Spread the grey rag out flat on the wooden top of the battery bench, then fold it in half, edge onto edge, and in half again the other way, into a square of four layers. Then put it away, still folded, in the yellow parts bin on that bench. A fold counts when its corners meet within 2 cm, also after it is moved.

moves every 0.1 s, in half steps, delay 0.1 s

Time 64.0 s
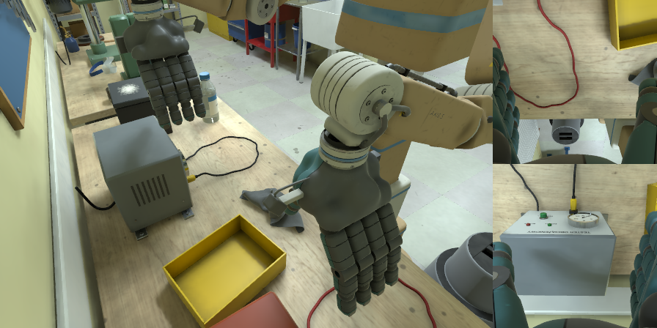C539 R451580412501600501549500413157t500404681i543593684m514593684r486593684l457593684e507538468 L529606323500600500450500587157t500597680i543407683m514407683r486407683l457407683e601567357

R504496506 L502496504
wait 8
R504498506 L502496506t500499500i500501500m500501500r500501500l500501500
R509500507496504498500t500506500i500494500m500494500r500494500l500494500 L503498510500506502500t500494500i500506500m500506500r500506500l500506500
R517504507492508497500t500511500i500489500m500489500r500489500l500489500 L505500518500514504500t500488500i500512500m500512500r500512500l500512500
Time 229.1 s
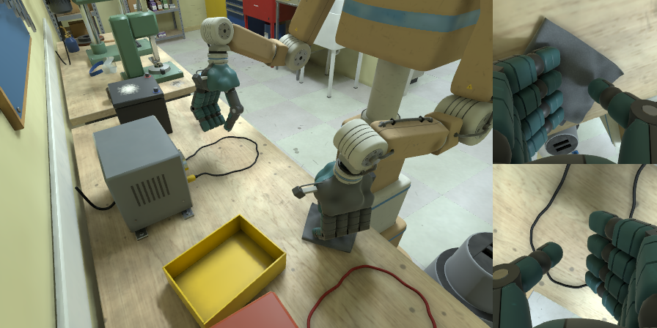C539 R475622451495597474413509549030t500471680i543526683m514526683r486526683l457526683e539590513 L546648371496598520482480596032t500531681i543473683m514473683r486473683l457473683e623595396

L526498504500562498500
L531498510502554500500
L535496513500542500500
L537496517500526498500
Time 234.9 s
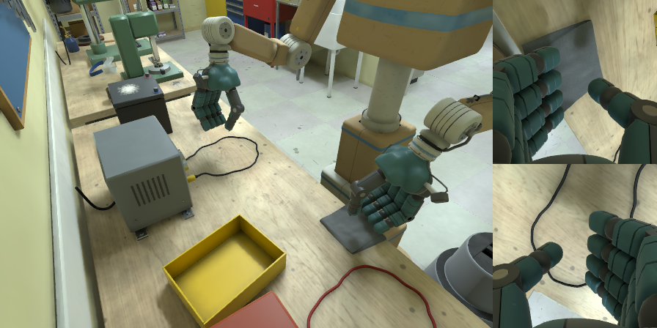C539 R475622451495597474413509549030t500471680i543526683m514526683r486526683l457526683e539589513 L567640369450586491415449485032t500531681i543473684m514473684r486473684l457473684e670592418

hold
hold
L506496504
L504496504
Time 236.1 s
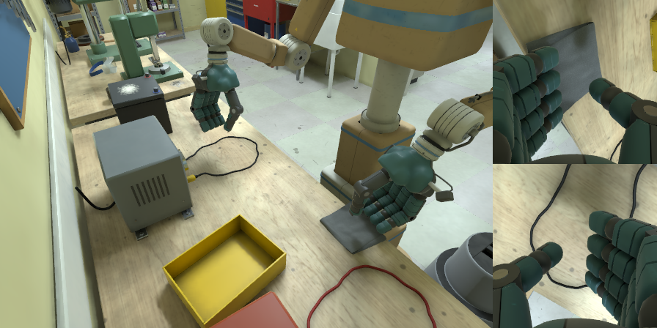C539 R475622451496597474413509549030t500471680i543526683m514526683r486526683l457526683e539589513 L569641370445582485420443481037t500533681i543470684m514470684r486470684l457470684e675590426

L554516520487466535500
L537530513492478521500
L518542505497490510500
L508546499
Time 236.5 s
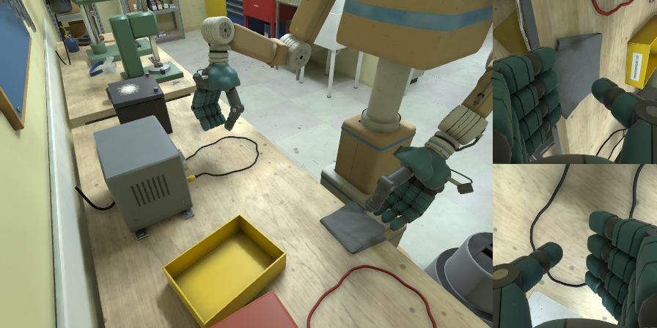C539 R475622452495597474413509549030t500471680i543526683m514526683r486526683l457526683e539589513 L579644373433565465442424470042t500535681i543468684m514468684r486468684l457468684e681579451

L500540496
L494528494
L487516491
L483508489
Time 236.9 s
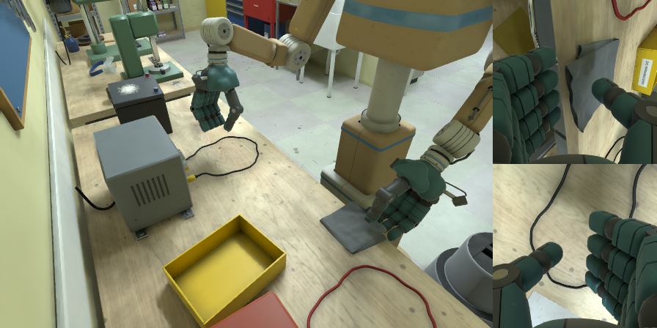C539 R475622451496597474413509549030t500471680i543526683m514526683r486526683l457526683e539589513 L579653372432564464444423470042t500535681i543468684m514468684r486468684l457468684e680581449

L483500491
L488500495
hold
hold
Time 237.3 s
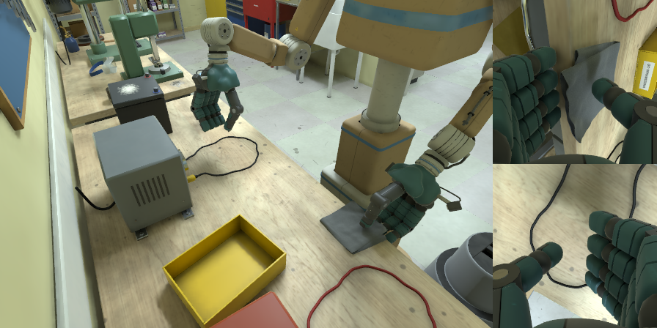C539 R475622451495597474413509549030t500471680i543526683m514526683r486526683l457526683e539589513 L575655370432564464443423470042t500535681i543468684m514468684r486468684l457468684e678583446

hold
hold
hold
hold
L500498498
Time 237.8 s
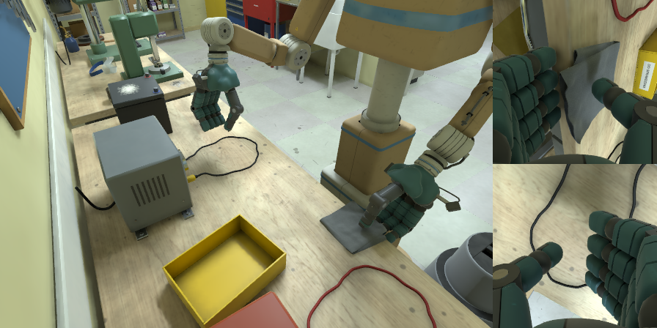C539 R475622451495597474413509549030t500471680i543526683m514526683r486526683l457526683e539589513 L575655370432564464443423470042t500535681i543468684m514468684r486468684l457468684e678583446

L498498498
hold
hold
hold
L502490502
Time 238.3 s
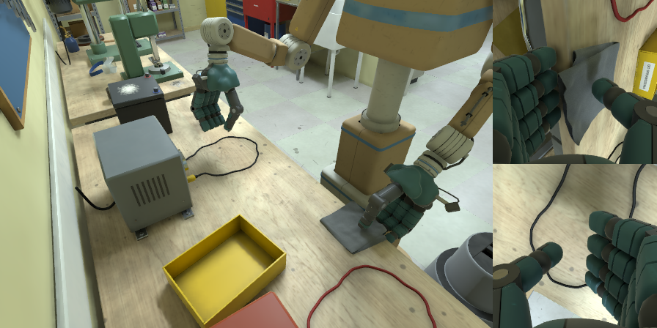C539 R475622451495597474413509549030t500471680i543526683m514526683r486526683l457526683e539589513 L575655370432564464443423470042t500535681i543468684m514468684r486468684l457468684e678583446

L504480502
L504474502
L504472502
L504474502
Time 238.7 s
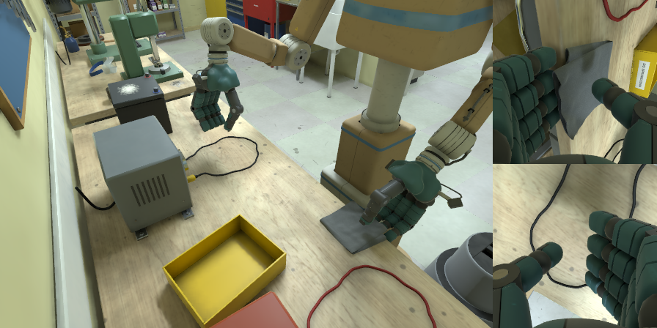C539 R475622451495597474413509549030t500471680i543526683m514526683r486526683l457526683e539589513 L575651370432564464443423470042t500535681i543468684m514468684r486468684l457468684e678583447

L502480500
L500490500
L500494500
hold
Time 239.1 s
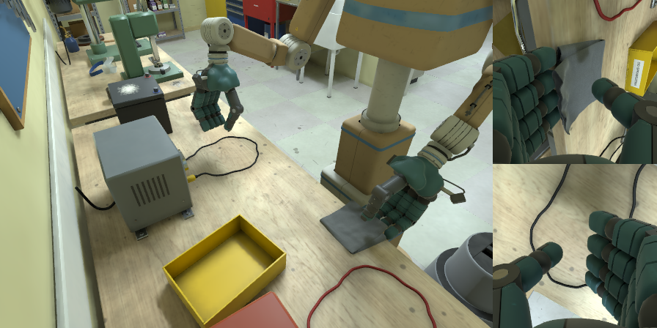C539 R475622451495597474413509549030t500471680i543526683m514526683r486526683l457526683e539589513 L575648370433564464443424470042t500535681i543468684m514468684r486468684l457468684e679582448

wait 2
L504500504t500497500i500504500m500504500r500504500l500504500
L506504504t500494500i500506500m500506500r500506500l500506500
L506504504
L506502502t500494500i500506500m500506500r500506500l500506500
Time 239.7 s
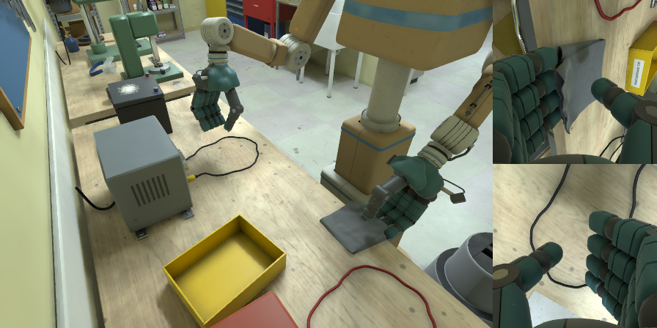C539 R475622451495597474413509549030t500471680i543526683m514526683r486526683l457526683e539589513 L575648371432564464443423470037t500534681i543471684m514471684r486471684l457471684e679582448

L506502502t500494500i500506500m500506500r500506500l500506500
L506504504t500494500i500506500m500506500r500506500l500506500
L506504504t500494500i500506500m500506500r500506500l500506500
L506502504t500494500i500506500m500506500r500506500l500506500
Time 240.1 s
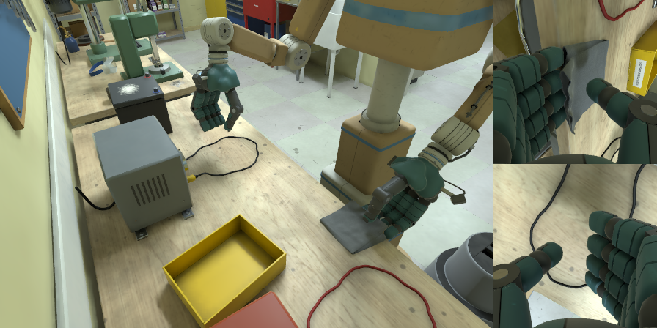C539 R475622451495597474413509549030t500471680i543526683m514526683r486526683l457526683e539589513 L576649371432564464443423470024t500528681i543478684m514478684r486478684l457478684e679582448

L504502502t500495500i500506500m500506500r500506500l500506500
L504502502t500495500i500506500m500506500r500506500l500506500
L504502504t500495500i500506500m500506500r500506500l500506500
L506502504t500495500i500506500m500506500r500506500l500506500
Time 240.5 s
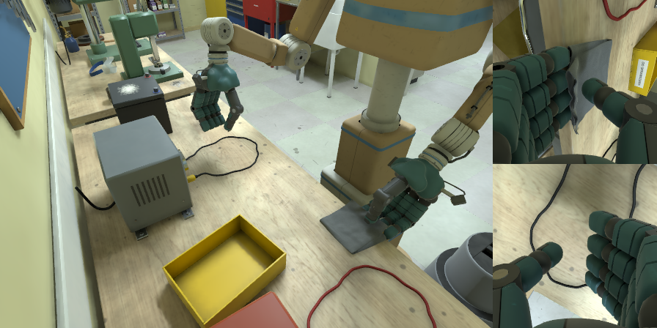C539 R475622451495597474413509549030t500471680i543526683m514526683r486526683l457526683e539589513 L577650371432564464443423470012t500522681i543484684m514484684r486484684l457484684e680581448

L506502502t500495500i500506500m500506500r500506500l500506500
L504500502t500495500i500506500m500506500r500506500l500506500
Lt500495500i500506500m500506500r500506500l500506500
Lt500495500i500505500m500505500r500505500l500505500
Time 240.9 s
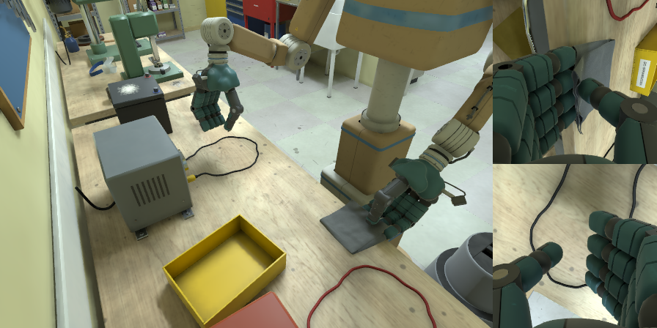C539 R475622451495597474413509549030t500471680i543526683m514526683r486526683l457526683e539589513 L578651372432564464443423470000t500517681i543491684m514491684r486491684l457491684e680581449

L500490500t500494499i500501499
L496480498t500497499i500503499m500503499r500503499l500503499
L492474495t500494497i500505498m500505498r500505498l500505498
L492472495t500492497
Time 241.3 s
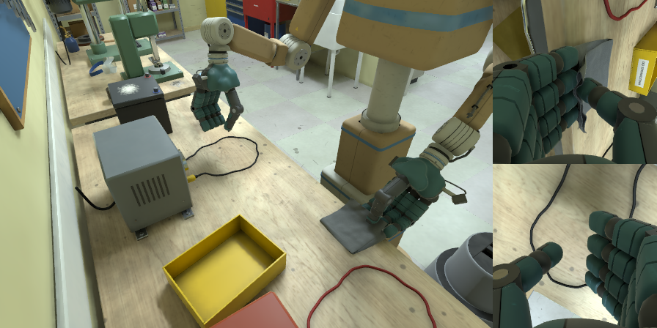C539 R475622451495597474413509549030t500471680i543526683m514526683r486526683l457526683e539589513 L577650372432564464443423470000t500516681i543493685m514493685r486493685l457493685e680581449

L492472495i500505498m500505498r500505498l500505498
L492476497t500491497i500505498m500505498r500505498l500505498
L494484498
hold
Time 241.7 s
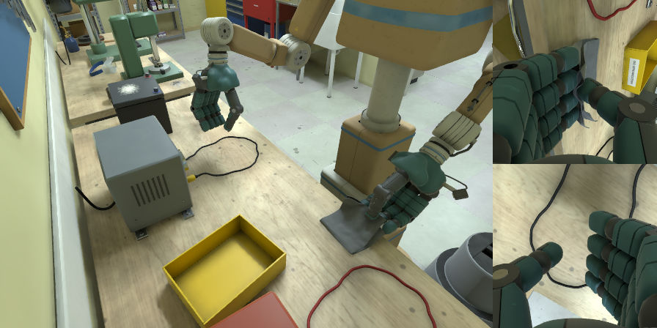C539 R475622451495597474413509549030t500471680i543526683m514526683r486526683l457526683e539589513 L575645370432564464443423470000t500516681i543494685m514494685r486494685l457494684e679581449

hold
hold
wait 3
L502496500
L498490498502502496500
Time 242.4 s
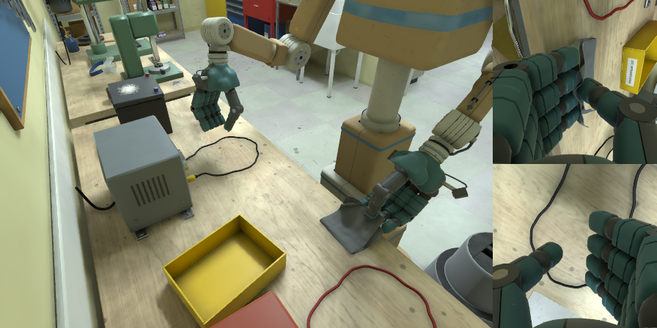C539 R475622451495597474413509549030t500471680i543526683m514526683r486526683l457526683e539589513 L575644370432564464443423470000t500516681i543494684m514494684r486494684l457494684e679582449

L496480498503504492500
L492468495507506485500
L487460493510510479500
L483456489510510477500
